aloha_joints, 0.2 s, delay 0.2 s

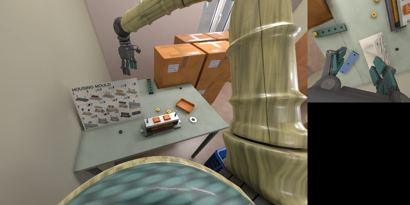R joints 136 12 42 88 141 68 -10, 779 -9 282, -1 -1 -100, -82 57 1, 76. Torso joints 574. Base. Head -13 46. Camera 129 -19 623, 68 -16 -72, -23 -97 0
[2.379, 0.217, 0.735, 1.543, 2.467, 1.187, -0.180, 0.68, 0.574, 0.000, 0.000, 0.000, -0.228, 0.803]

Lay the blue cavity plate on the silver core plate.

[2.254, 0.096, 0.712, 1.370, 2.492, 1.152, -0.083, 0.68, 0.574, 0.000, 0.000, 0.000, -0.228, 0.803]
